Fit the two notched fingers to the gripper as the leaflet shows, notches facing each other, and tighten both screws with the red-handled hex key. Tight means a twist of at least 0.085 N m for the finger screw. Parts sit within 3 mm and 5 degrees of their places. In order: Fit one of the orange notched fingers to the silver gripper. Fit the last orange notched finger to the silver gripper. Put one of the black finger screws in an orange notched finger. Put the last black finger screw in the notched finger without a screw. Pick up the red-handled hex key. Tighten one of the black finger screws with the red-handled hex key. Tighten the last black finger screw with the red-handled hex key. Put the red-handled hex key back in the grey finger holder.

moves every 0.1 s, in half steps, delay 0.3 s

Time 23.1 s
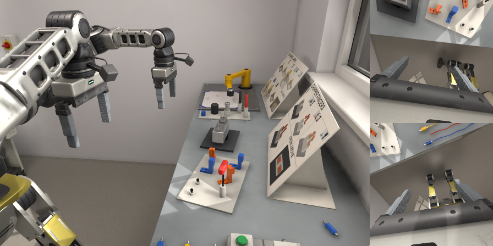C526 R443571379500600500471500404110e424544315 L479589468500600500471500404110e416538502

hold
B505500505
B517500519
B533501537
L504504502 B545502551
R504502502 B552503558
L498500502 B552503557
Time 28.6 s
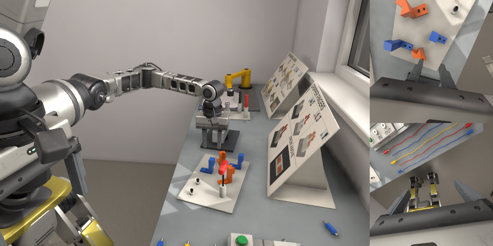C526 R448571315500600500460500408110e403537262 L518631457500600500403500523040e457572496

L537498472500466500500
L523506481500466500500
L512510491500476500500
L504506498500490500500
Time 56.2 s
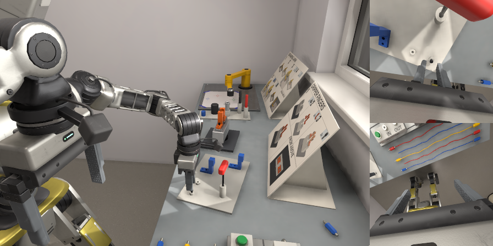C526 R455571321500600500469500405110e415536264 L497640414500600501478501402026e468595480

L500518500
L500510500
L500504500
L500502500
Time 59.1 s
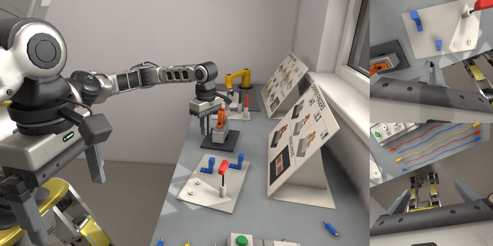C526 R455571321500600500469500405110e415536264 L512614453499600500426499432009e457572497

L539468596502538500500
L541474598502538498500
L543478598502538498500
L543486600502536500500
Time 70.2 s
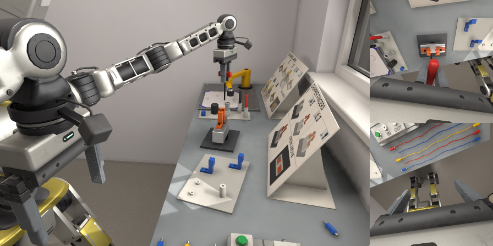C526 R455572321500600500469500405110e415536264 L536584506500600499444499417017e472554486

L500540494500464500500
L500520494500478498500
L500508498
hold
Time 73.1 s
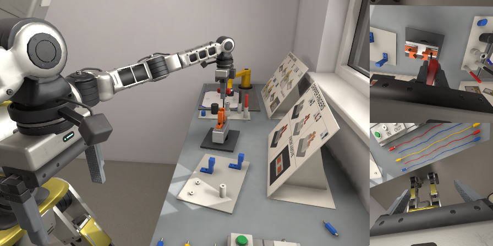C526 R455571321500600500469500405110e415536264 L536603512500600500530500595017e469563489

L500502500500604500500
Re500500500 L500502500500608500500e498492502
L500500500500608500500
L500500500500606500500
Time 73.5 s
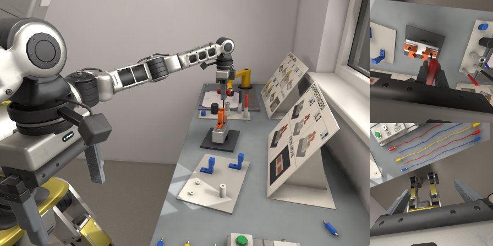C526 R455571321500600500469500405110e415536264 L536604512500600500540500592017e469564489

L500502500500606500500
L500502500500606500500
L500504500500608500500
L500504500500608502500
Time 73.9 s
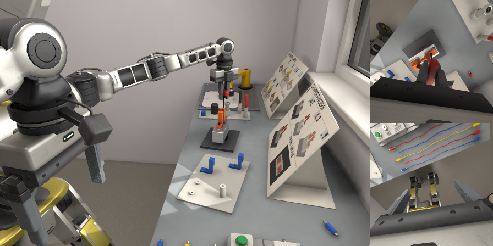C526 R455571321500600500469500405110e415536264 L536605512500600500594500533017e469563489

L500502500500608500500
L500502500500606500500
L500502500500606500500
Re500500500 L500502500500608500500e500492500
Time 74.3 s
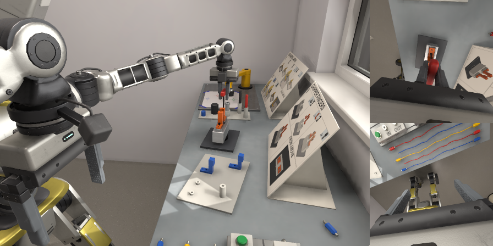C526 R455571321500600500469500405110e415536264 L536605512500600500593500463017e469563489

L500502500500608500500
L500502500500606500500
L500502500500608500500
L500502500500608500500
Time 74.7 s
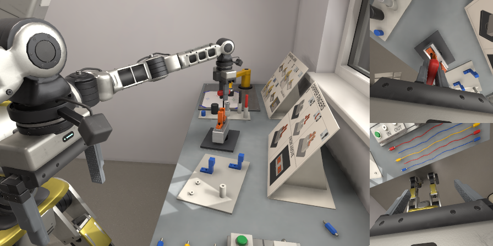C526 R455571321500600500469500405110e415536264 L536605512500600500527500404017e469563489

L500502500500606500500
L500502500500606500500
L500502500500608500500
L500502500500608500500
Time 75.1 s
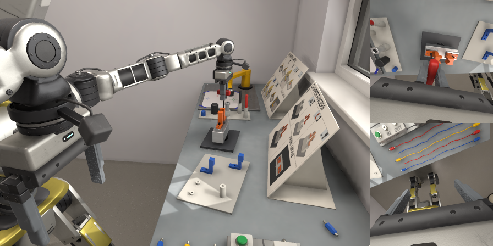C526 R455571321500600500469500405110e415536264 L536605512500600500458500409017e469563489

L500502500500608500500
Re500500500 L500502500500608500500e498492500
L500502500500606500500
L500502500500600500500
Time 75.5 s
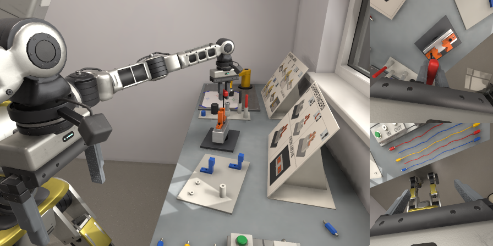C526 R455571321500600500469500405110e415536264 L536605512500600500402500478017e469563489

L500502500500562500500
L500502500500522500500
hold
hold
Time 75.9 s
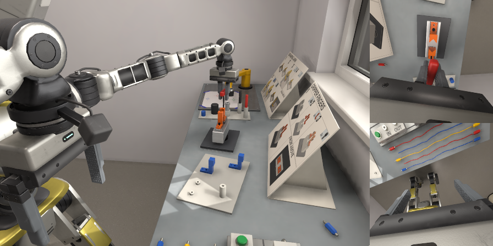C526 R455571321500600500469500405110e415536264 L536605512500600500416500555017e468562490

L500496500500482500500
L500490500500462500500
L500490500500432500500
L500496500500406500500
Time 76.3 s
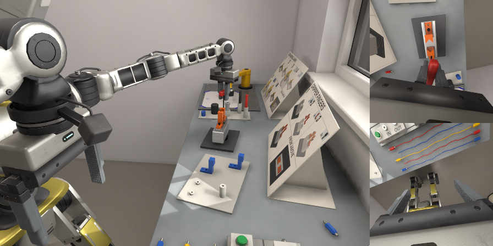C526 R455571321500600500469500405110e415536264 L536605512500600500422500563017e468562490

L500500500500394500500
L500500500500390500500
L500500500500390500500
L500500500500390500500e502496498
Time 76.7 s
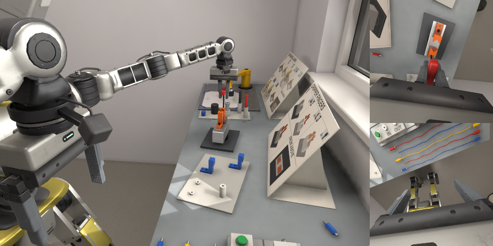C526 R455571321500600500469500405110e415536264 L536604512500600500402500519017e469562489

L500500500500390500500
L500498500500390500500
L500500500500392500500
L500500498500392500500
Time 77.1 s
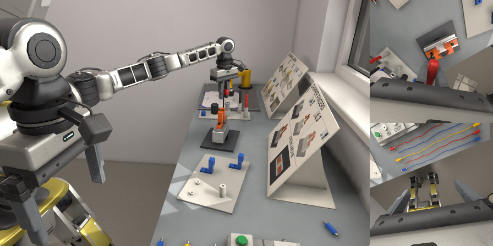C526 R455571321500600500469500405110e415536264 L536604512500600500420500440017e469562489

L500500500500390500500
L500500500500390500500
Re500502500 L500500500500390500500e496496502
L500500500500390500500
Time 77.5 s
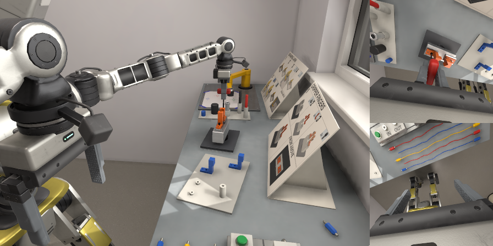C526 R455571321500600500469500405110e415536264 L536604512500600500491500400017e469563489

L500498500500390498500
L500500500500390500500
L500500502500390500500
L500500500500390500500
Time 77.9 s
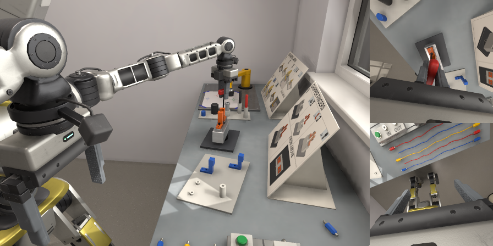C526 R455571321500600500469500405110e415536264 L536604512500600500568500427017e469562489

L500500498500390500500
L500500500500390500500
L500500500500390500500e498498504
L500500500500390500500
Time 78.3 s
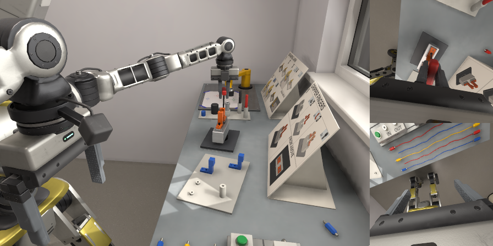C526 R455571321500600500469500405110e415536264 L536604512500600500600500491017e469563489

L500498500500390500500
L500500500500396500500
L500506500500420500500
L500510500500458500500
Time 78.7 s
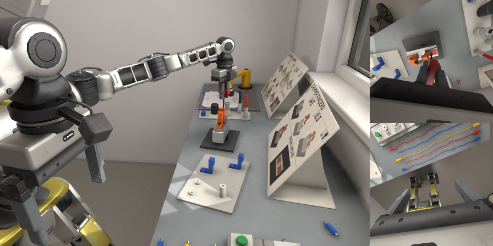C526 R455571321500600500469500405110e415536264 L536604512500600500566500575017e469563489

L500508500502522500500
L500504500500578500500
L500502500500602500500
Re500500502 L500502500500606500500e498492502
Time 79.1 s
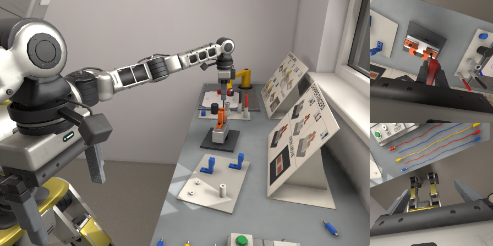C526 R455571321500600500469500405110e415536264 L536604512500600500516500599017e469564489

L500502500500608500500
L500502500500608500500
L500502500500606500500
L500502500500606502500
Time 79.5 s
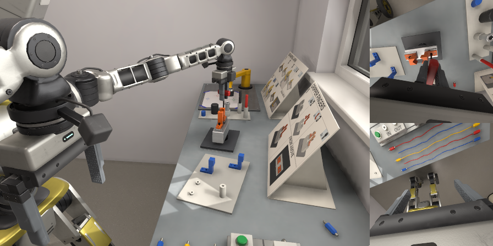C526 R455571321500600500469500405110e415536264 L536605512500600500574500568017e469564489

L500502500500608502500
L500502500500608500500
L500502500500608500500
L500502500500608500500
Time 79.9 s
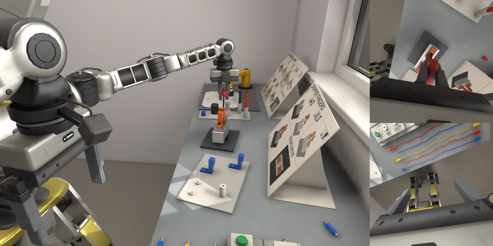C526 R455571321500600500469500405110e415536264 L536605512500600500600500493017e469564489

L500502500500606500500
Re500502500 L500502500500606500500e500492500
L500502500500608500500
L500502500500608500500
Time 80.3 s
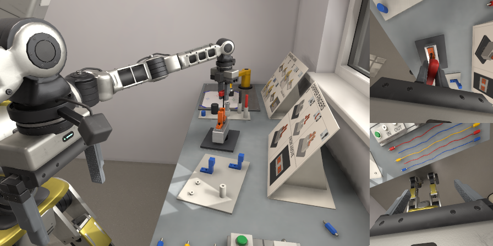C526 R455571321500600500469500405110e415536264 L536605512500600500563500422017e469564489

L500502500500608500500
L500502500500606500500
L500502500500606500500
L500502500500608500500
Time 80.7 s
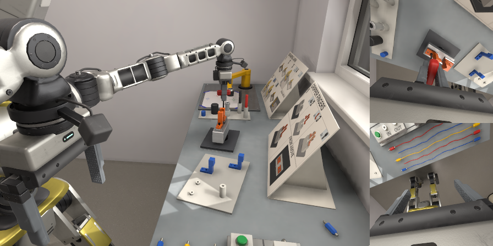C526 R455571321500600500469500405110e415536264 L536605512500600500487500401017e468563490

L500502500500608500500
L500502500500608500500
L500502500500608500500e502494498
L500502500500606500500
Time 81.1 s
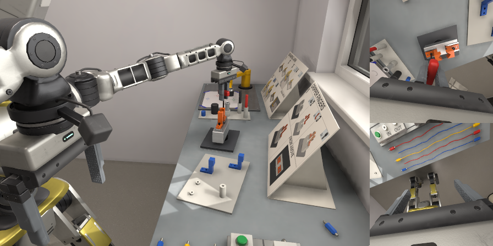C526 R455571321500600500469500405110e415536264 L536605512500600500425500434017e468563490

L500502500500606500500
L500502500500600500500
L500502500500562500500
L500502500500522500500
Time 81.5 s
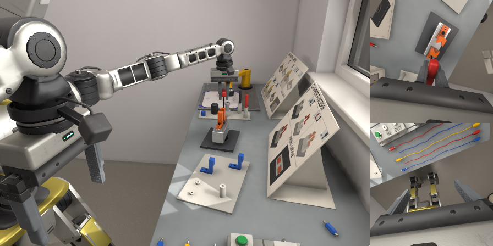C526 R455571321500600500469500405110e415536264 L536605512500600500402500519017e468562490

hold
hold
L500496500500484500500
L500490500500462500500
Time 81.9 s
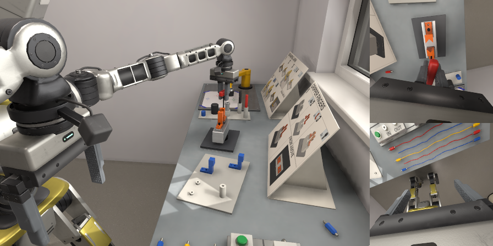C526 R455571321500600500469500405110e415536264 L536605512500600500422500563017e468563490

L500490500500430500500
L500496500500404500500
Re500500502 L500500500500394500500e502494498
L500500500500392500500
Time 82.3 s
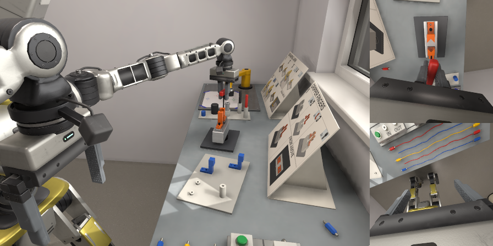C526 R455571321500600500469500405110e415536264 L536604512500600500415500552017e468562490

L500498500500390500500
L500500500498390500500
L500500500500390500500
L500500500500390500500
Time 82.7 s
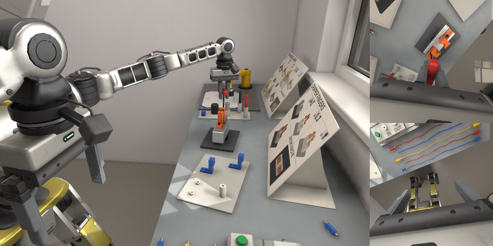C526 R455571321500600500469500405110e415536264 L536604512500600500401500488017e468562489

L500500500500390500500
L500500500500390500500
L500500500500390500500
Re500502500 L500500498500390500500e500494500
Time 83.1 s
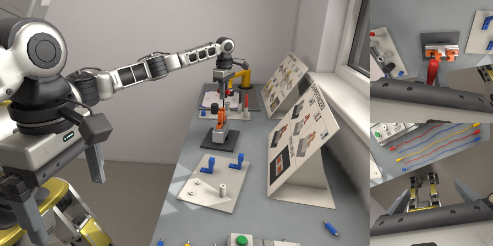C526 R455571321500600500469500405110e415536264 L536604512500600500442500418017e469563489

L500500500500390500500
L500498502500390500500
L500500500498390500500
L500500498500390500500
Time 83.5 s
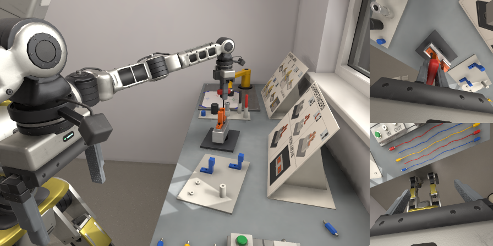C526 R455571321500600500469500405110e415536264 L536604512500600500532500405017e469563489

L500500500500390500500
L500500500500390500500
L500500500500390500500
L500498500502390500500
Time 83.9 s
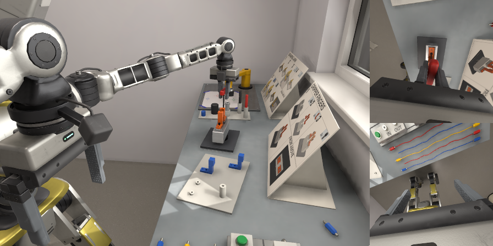C526 R455571321500600500469500405110e415536264 L536604512500600500592500461017e469563489

L500500500500390500500e496498504
L500500500500392500500
L498500502500390500500
L500502500500394500500
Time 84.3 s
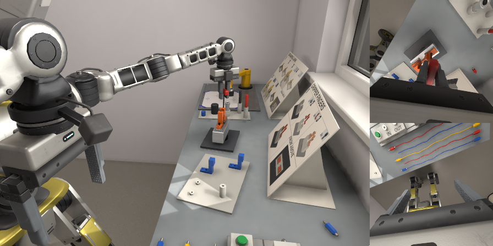C526 R455571321500600500469500405110e415536264 L536604512500600500591500542017e470564489

L500506500500420500500
L500510500500458500500
L500508500500522500500
L500502500500578500500
